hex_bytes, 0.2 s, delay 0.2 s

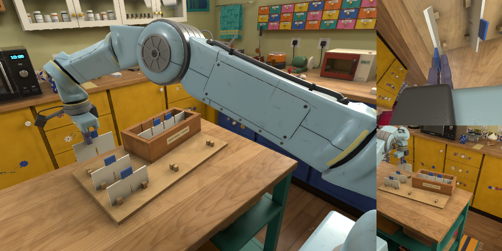R -309 292 534, 1 100 0, 67 0 -74, 3. Base. Camera 1279, -2 44 90, 100 5 0

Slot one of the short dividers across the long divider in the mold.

90E7CC6F68068019E8FFF800800800
